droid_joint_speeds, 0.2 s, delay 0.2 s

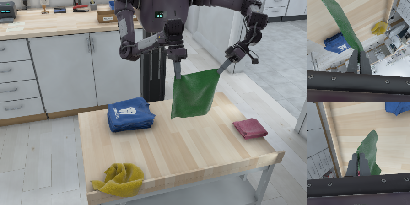R joints 45 6 -35 91 46 -115 -102, 616 -99 1107, 37 -1 -93, -93 1 -37, 4. L joints 84 43 -80 75 -59 30 13, 621 100 1108, 13 -75 -65, 85 -25 46, 5. Torso joints 803. Base. Camera 1633 -513 1713, -79 24 -56, 28 96 2

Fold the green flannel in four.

[-0.01, -0.01, 0.04, -0.02, 0.00, 0.02, -0.04, 1.00, 0.01, -0.04, -0.01, -0.04, 0.00, -0.01, 0.00, 0.94, 0.000, -0.106, 0.200, -0.01]
